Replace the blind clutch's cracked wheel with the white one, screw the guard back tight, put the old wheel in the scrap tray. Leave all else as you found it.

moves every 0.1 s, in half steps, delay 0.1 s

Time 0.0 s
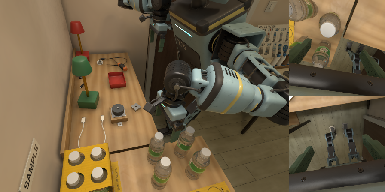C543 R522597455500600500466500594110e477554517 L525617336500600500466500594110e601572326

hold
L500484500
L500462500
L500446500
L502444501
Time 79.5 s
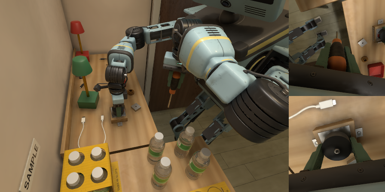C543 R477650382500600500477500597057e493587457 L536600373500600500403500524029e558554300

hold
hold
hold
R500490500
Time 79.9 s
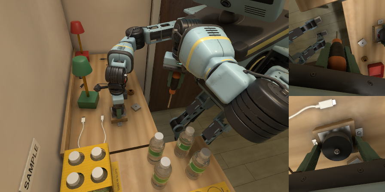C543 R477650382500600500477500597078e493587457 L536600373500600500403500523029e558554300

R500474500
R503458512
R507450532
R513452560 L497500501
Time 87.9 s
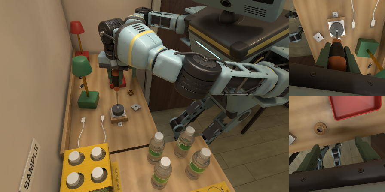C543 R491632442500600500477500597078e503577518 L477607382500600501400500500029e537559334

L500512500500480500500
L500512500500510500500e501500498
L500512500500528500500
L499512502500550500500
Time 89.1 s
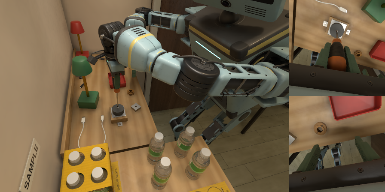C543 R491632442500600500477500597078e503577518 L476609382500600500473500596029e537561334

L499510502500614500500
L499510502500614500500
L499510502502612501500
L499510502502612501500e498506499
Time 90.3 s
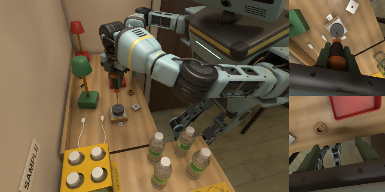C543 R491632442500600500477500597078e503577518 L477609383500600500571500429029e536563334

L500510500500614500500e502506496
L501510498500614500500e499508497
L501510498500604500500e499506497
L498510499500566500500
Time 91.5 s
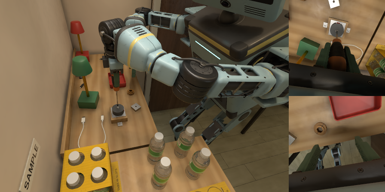C543 R491632442500600500477500597078e503577518 L477606383500600500545500411029e536562334

L497500501500386500500
L500502500501386498500
L500500500501386498500e499492502
L500498500498386499500
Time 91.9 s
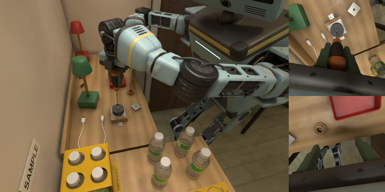C543 R491632442500600500477500597078e503577518 L477606383500600501594500466029e536562334

L500498500498386499500
L500500500500386500500
L498502499500386500500e500498500
L498500499501386498500
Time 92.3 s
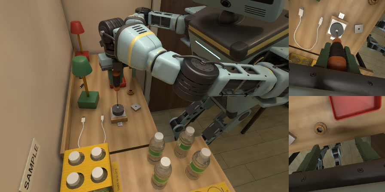C543 R491632442500600500477500597078e503577518 L477606382500600500587500550029e536561335

L500498500501386498500e503492499
L500500500500386500500
L501500498500386500500
L501500498500386500500e501494498
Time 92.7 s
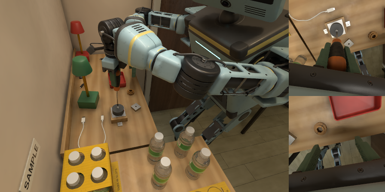C543 R491632442500600500477500597078e503577518 L476606382500600500518500598029e537560335

L501498498501386498500
L500498500501386498500
L500502500500384500500e500494500
L502500501498384499500
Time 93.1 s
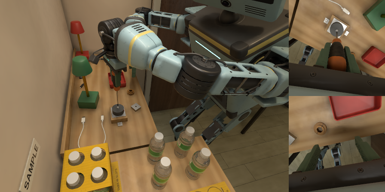C543 R491632442500600500477500597078e503577518 L477606382500600501437500577029e537560334

L502500501500386500500
L500504500500386500500e500496500
L500508500500394500500
L500510500500434500500
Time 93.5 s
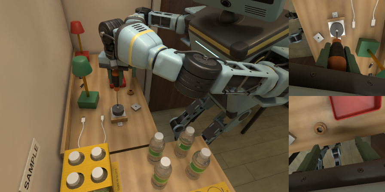C543 R491632442500600500477500597078e503577518 L477607382500600500400500493029e537558334

L500512500
L501512498500510500500
L500512500500528500500e501502498
L500512500500550500500e501500498
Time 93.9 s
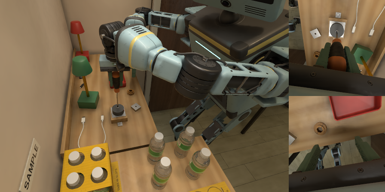C543 R491632442500600500477500597078e503577518 L477609382500600500401500490029e537559334

L499512502500572500500
L498510499500592500500
L498510499501606498500
L498510499501610498500e501510498
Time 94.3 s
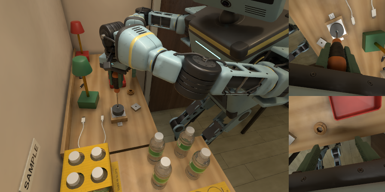C543 R491632442500600500477500597078e503577518 L477609382500600500411500546029e537560334

L499510502500612500500e501506498
L499510502500612500500e501508498
L499510502500612500500e497512501
L500510500500612500500e498508499
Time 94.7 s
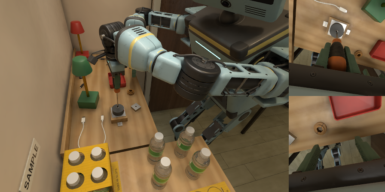C543 R491632442500600500477500597078e502577518 L477609382500600500475500597029e537561334

L500510500501612498500e501508498
L500510500501612498500e501510498
L499510502500612500500e501510498
L499510502500612500500e501508498
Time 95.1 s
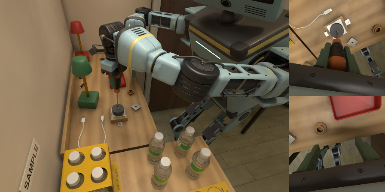C543 R491632442500600500477500597078e503577518 L477609382500600500563500577029e537562334

L500510500500612500500e498508499
L500510500500612500500e498508499
L500510500500612500500e497508501
L500510500500612500500e501506498
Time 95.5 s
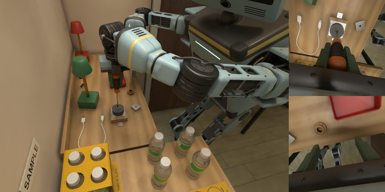C543 R491632442500600500477500597078e502577518 L477609383500600500599500515029e536562334

L500510500500612500500
L500510500500612500500
L500510500500612500500
L500510500500612500500e502504496
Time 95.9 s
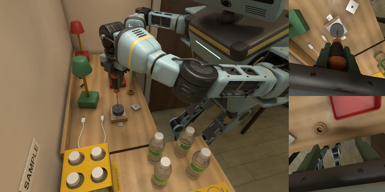C543 R491632442500600500477500597078e503577518 L477609383500600500577500436029e536563334

L501510498500612500500e499504497
L501510498500612500500e499508497
L501510498500604500500e499508497
L500510500500566500500e502504496
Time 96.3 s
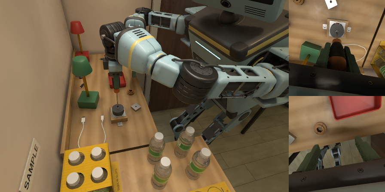C543 R491632442500600500477500597078e502577518 L477609383500600500505500400029e536564334

hold
L498510499501506498500
hold
hold
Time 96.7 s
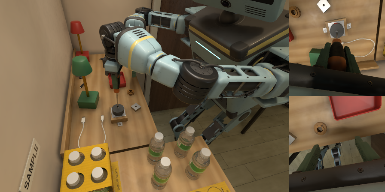C543 R491632442500600500477500597078e503577518 L477609382500600500485500401029e536564334

L500494500500472500500
L500482500500442500500
L499480502500414500500
L501490503500396500500e502492501
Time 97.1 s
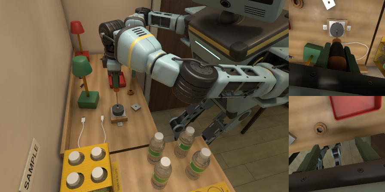C543 R491632442500600500477500597078e502577518 L477607382500600500515500401029e536563334

L500498500500388500500e499490502
L498500499501386498500
L499502502501386498500
L499500502500386500500e498494504
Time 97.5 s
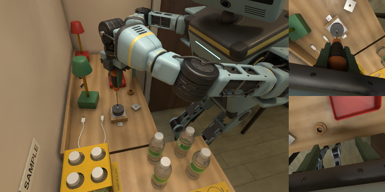C543 R491632442500600500477500597078e502577518 L477606383500600500590500456029e536562334

L500500500498386499500
L500498500500386500500
L500500500501386498500e499496502
L498500499501386498500
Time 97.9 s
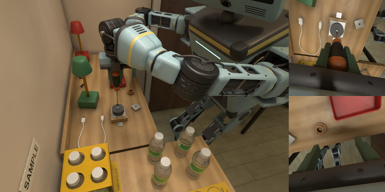C543 R491632442500600500477500597078e503577518 L477606383500600500596500529029e536561335

L500500500500386500500e500492500
L500500500500386500500
L501498498500386500500
L501500498501386498500e500494500
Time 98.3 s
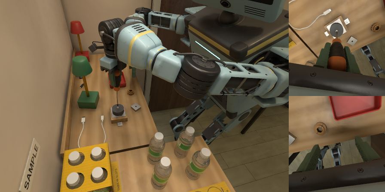C543 R491632442500600500477500597078e502577518 L476606383500600500539500592029e537560335

L501500498501386498500
L500500500500386500500
L500500500500386500500e500494500
L500500500501384498500
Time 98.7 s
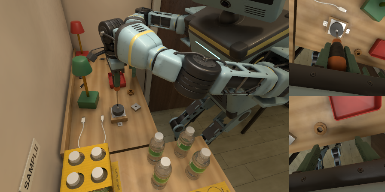C543 R491632442500600500477500597078e503577518 L477607382500600500446500584029e537559334

L501498498500384500500e500492500
L501500498500386500500
L500504500500386500500e503490499
L502510501501394498500
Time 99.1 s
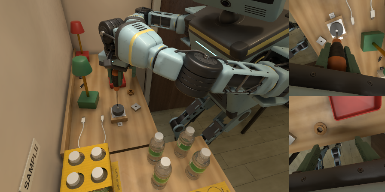C543 R491632442500600500477500597078e503577518 L477607382500600500401500512029e537557334

L502508501500434500500
L500512500
L498512499500510500500
L500512500500530500500
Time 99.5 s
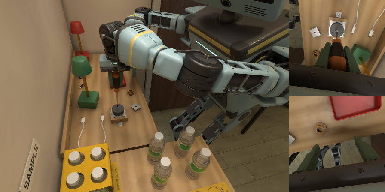C543 R491632442500600500477500597078e503576518 L477609382500600500401500487029e537558334

L499512502500550500500
L498512499500572500500e497504501
L498510499501592498500
L498510499502604501500
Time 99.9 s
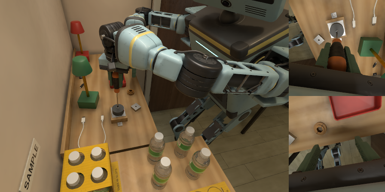C543 R491632442500600500477500597078e502577518 L477609382500600500407500537029e537559334

L500510500500610500500
L499510502500612500500e501508498
L499510502500612500500e501506498
L497510501500612500500e501508498
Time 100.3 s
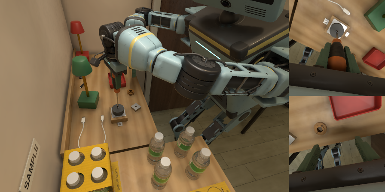C543 R491632442500600500477500597078e502577518 L477609382500600500455500589029e537560334

L497510501500612500500e501510498
L499510502500612500500e497512501
L499510502500612500500e501508498
L500510500502612501500e496508498
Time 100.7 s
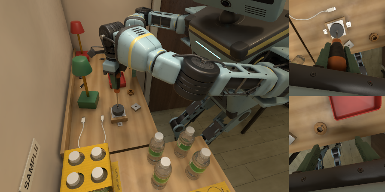C543 R491632442500600500477500597078e503577518 L477609382500600500536500593029e537561334

L500510500502612501500e496510498
L499510502500612500500e501510498
L499510502500612500500e501508498
L500510500500612500500e498508499
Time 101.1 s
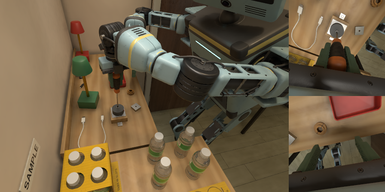C543 R491632442500600500477500597078e503577518 L477609383500600500597500526029e536562334

L500510500502612501500e501510494
L500510500502612501500e500508496
L500510500500612500500e502508496
L500510500500612500500e502508496
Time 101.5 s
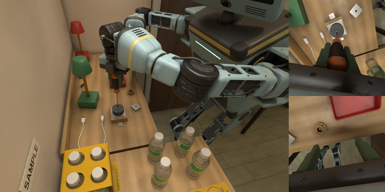C543 R491632442500600500477500597078e503577518 L477609382500600500589500454029e536562334

L500510500500612500500e498510499
L500510500500612500500e498510499
L500510500500612500500e498510499
L501510498502604501500e501504494
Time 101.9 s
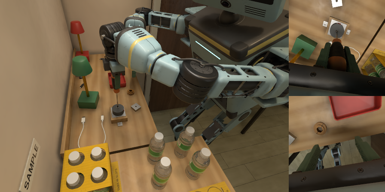C543 R491632442500600500477500597078e502577518 L477609383500600500515500401029e536563334

L501510498503564499500e500504496
L500510500501524498500
hold
hold
